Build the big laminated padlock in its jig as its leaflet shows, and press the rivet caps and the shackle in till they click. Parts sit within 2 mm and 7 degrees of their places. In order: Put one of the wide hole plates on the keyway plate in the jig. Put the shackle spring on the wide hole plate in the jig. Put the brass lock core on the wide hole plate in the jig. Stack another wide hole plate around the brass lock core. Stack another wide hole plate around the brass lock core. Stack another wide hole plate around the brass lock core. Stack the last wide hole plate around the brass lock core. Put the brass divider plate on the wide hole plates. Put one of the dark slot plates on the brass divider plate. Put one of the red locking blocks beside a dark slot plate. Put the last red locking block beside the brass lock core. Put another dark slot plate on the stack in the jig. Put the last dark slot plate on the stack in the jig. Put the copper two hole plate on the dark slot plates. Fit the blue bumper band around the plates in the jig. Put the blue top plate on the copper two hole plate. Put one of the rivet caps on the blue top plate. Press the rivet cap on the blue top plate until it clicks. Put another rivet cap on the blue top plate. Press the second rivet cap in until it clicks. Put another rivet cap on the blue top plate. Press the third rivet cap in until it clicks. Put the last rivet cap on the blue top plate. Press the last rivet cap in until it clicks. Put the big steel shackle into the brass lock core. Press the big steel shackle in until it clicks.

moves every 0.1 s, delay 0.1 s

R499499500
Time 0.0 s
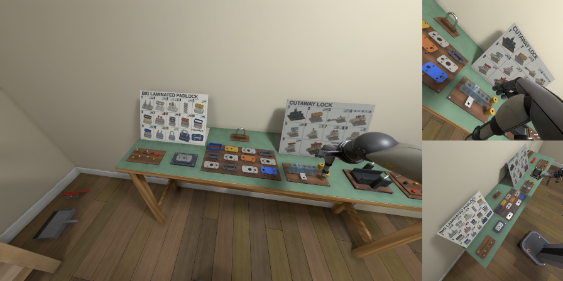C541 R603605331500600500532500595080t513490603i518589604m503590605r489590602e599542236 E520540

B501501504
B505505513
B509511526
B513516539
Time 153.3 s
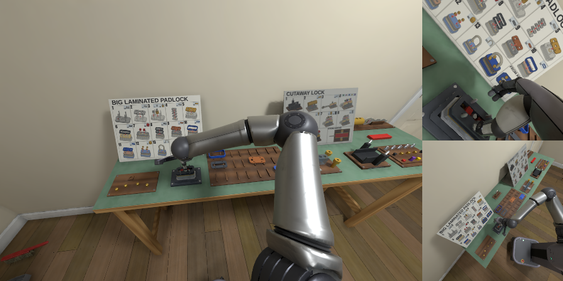C541 R477622346500600499488501599048t513509604i520570605m505570605r492534555e551552311 E468540

R500503499
R500503499
R499503500
R499503500
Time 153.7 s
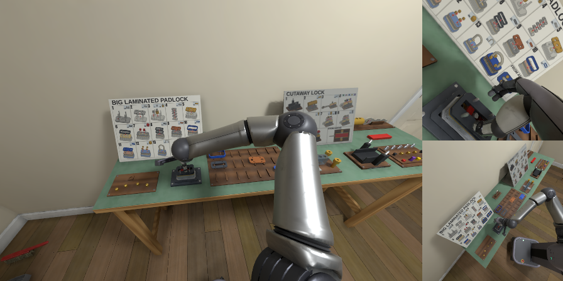C541 R477623346500600499488501599049t513508604i520570605m505570605r492534555e551552311 E468540

hold
R500499499t500501500
hold
hold
hold
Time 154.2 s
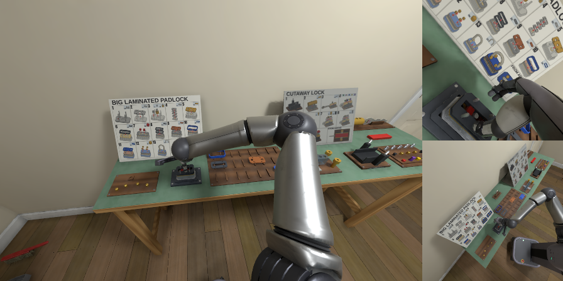C541 R477623346500600498488502599049t513508604i520570605m505570605r492534555e551552311 E468540

hold
Rt500501500
R499498499t500508500i500492500m500493500
R499494499501500499500t500513500i500488500m500488500
R499491498i500488500m500488500
R498492495t500511500i500489500m500488500
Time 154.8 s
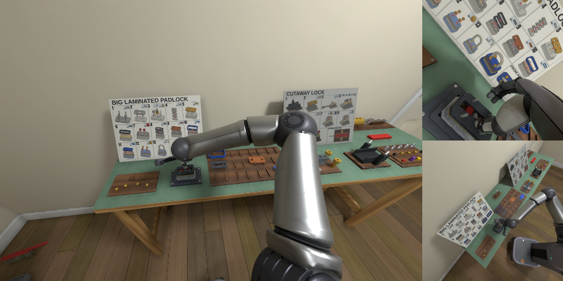C541 R477622346500600499488501599029t513518604i520560605m505560605r492534555e551552311 E468540

R498495493t500503500i500495500m500495500
R498497491t500503500i500496500m500496500
R498498490t500503500
R497499489t500504499i500498499m500497499
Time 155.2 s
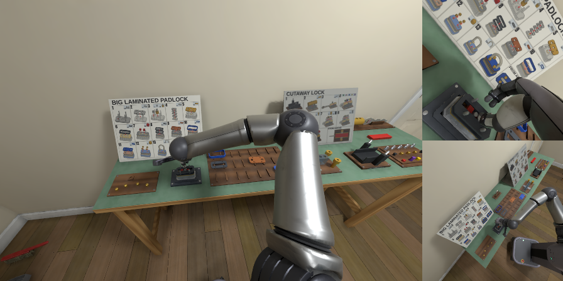C541 R477621344501600499488501599018t513523605i520554605m505554605r492534555e550551311 E468540

R497499491t500502500i500499500m500499500
R498499494t500505499i500498500m500497500
Rt501511497i499494499m499495498r500500498
Rt500502500i500499500m500499500r499500500
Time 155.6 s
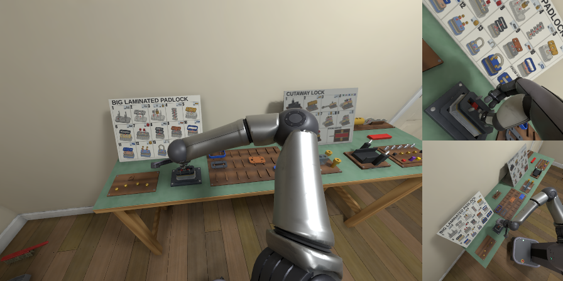C541 R476621342501600499488501599006t513531603i519550605m505550604r492534555e550550310 E468540

Rt500497501i500502501m500502501r500500501
Ri501504501r500500501
hold
Rm500501500
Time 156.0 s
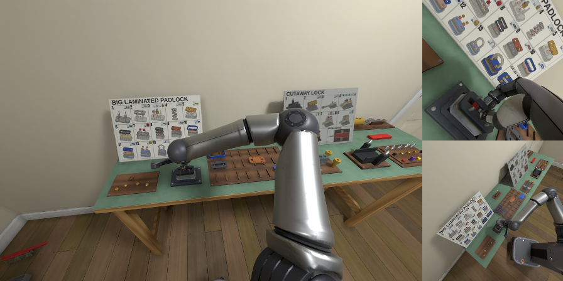C541 R476621342501600499488501599014t513526605i520553605m505553605r492534555e550550310 E468540

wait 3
R499501499
hold
R499502499
R500502499
R500503499
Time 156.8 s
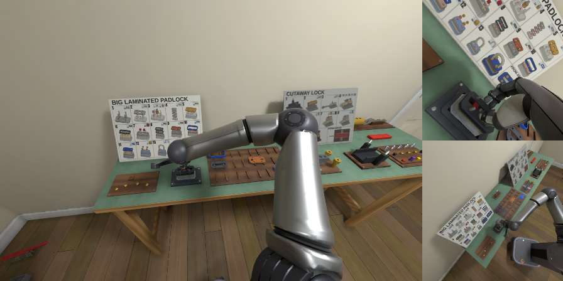C541 R476621342501600499488501599014t513526605i520553605m505553605r492534555e550550311 E468540

R500503499
R499503499
R499503499
R499503499
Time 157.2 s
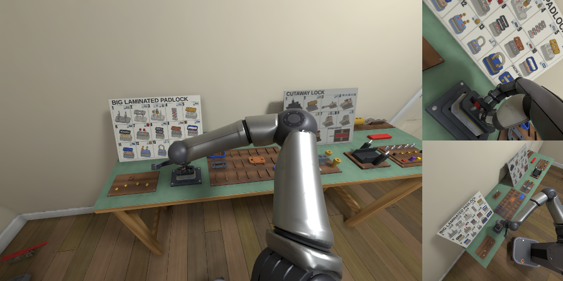C541 R476622342501600499488501599014t513526605i520553605m505553605r492534555e549551311 E468540

R500503499
R500503499
R500499499
hold
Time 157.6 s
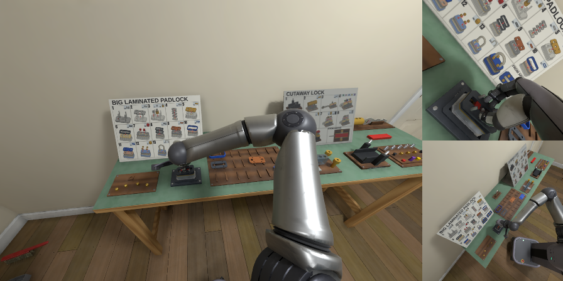C541 R476623342500600499488501599014t513526604i520553605m505553605r492534555e549551311 E468540

hold
hold
Rt499500500
hold
hold
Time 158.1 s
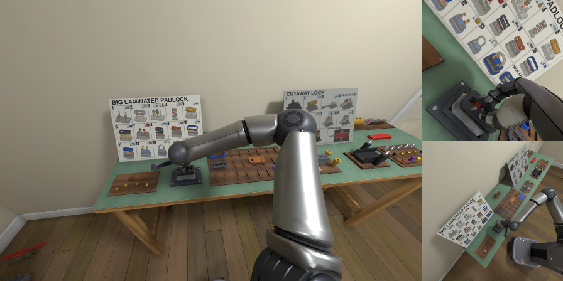C541 R476623342501600499488501599014t512526604i520553605m505553605r492534555e550551311 E468540

R501499499
R502498499
hold
hold
R500499499
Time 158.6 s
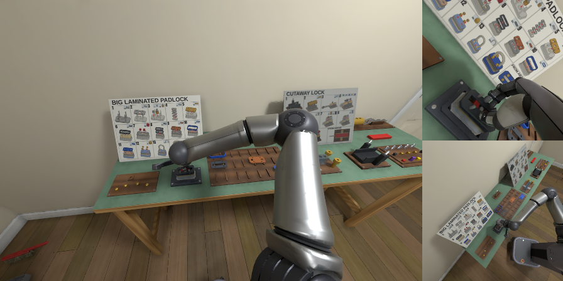C541 R477622342501600499488501599014t512526604i520553605m505553605r492534555e550551311 E468540

hold
hold
hold
R500501499
hold
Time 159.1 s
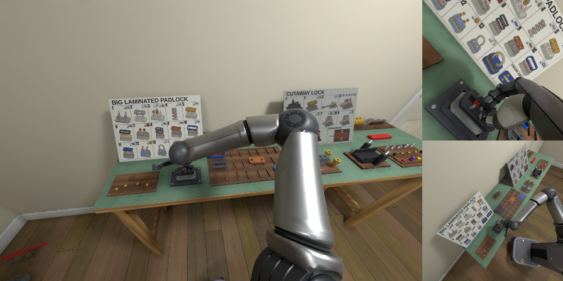C541 R477622342501600499488501599014t512526604i520553605m505553605r492534555e550551311 E468540

R499502499
R499503499t501500500
hold
R500503499
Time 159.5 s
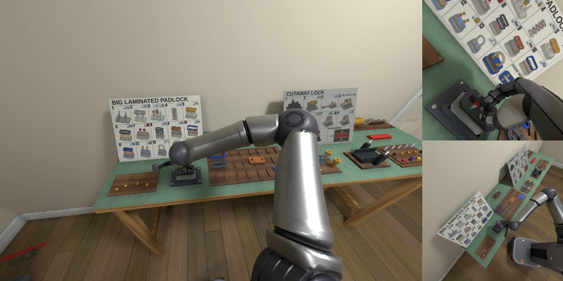C541 R477623342501600500488501599014t512526604i520553605m505553605r492534555e550551311 E468540

R500502499
R500502498
hold
hold
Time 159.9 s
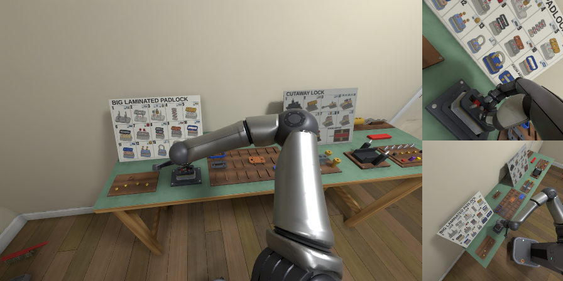C541 R477623342501600499488501599014t512526604i520553605m505553605r492534555e550551311 E468540

R500501498
hold
hold
hold
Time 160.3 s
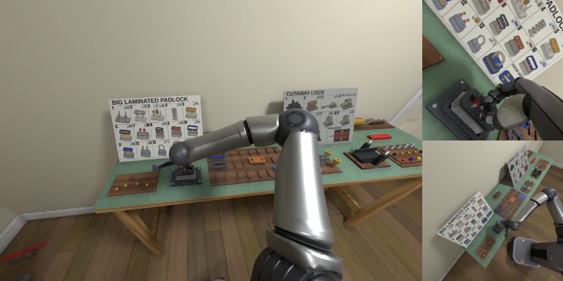C541 R477623341501600499488501599014t512527604i520553605m505553605r492534555e550551311 E468540

hold
Rt501498501
hold
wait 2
R499499499t501496500i500502500m500502500
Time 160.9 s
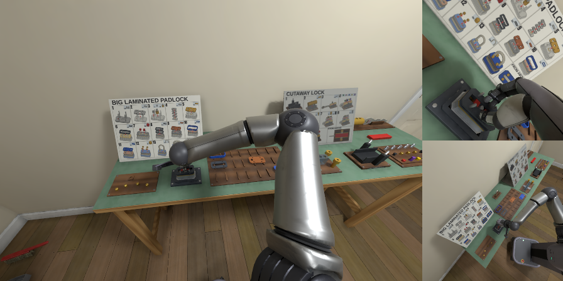C541 R477623341501600499488501599013t513527605i520553605m505553605r492534555e550551311 E468540

R499498499500499501500t501486500i500510500m500512500
R500498499503499501500t501475499i500518500m500522499
R500499498507500501500t501474498m500522499
R501499498510500501500t500488499m500510500
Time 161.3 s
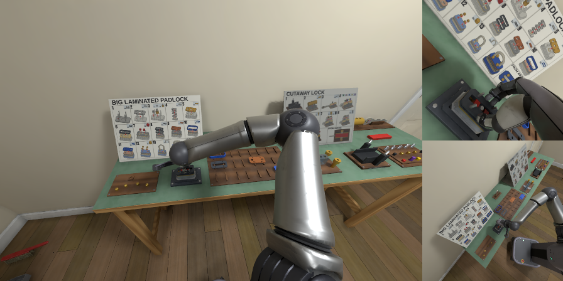C541 R477622341500600501487499599042t514511605i520565606m505567605r492534555e551550310 E468540

R500499497512500501500t499500500m500500501
R500499498512500502500t499506501m500496501
R500500498512500502500
R500500498
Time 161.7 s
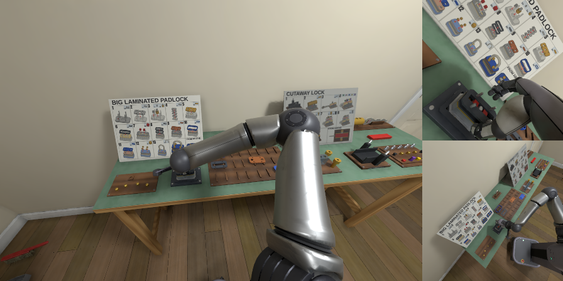C541 R477622341498599513487487598052t513506604i520571605m505571606r492534555e550550310 E468540

hold
R499499499502500500500
hold
hold
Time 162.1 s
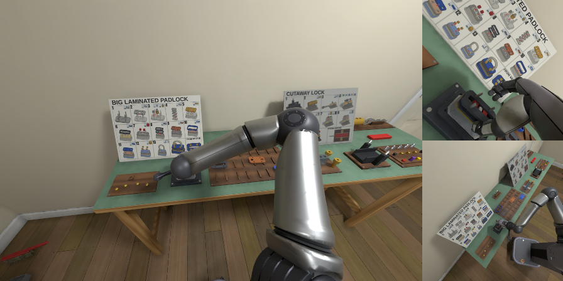C541 R477622341497598518487481597050t513508605i520571605m505571606r492534555e550550310 E468540

R502503499
R504507499
R504510499
R503511499
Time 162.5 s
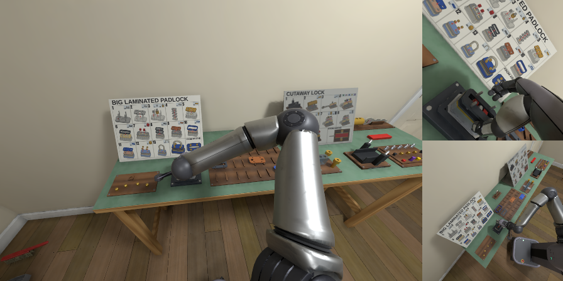C541 R478624341497598519487481597050t513508605i520571605m505571606r492534555e550551311 E468540

hold
R500504499
hold
hold
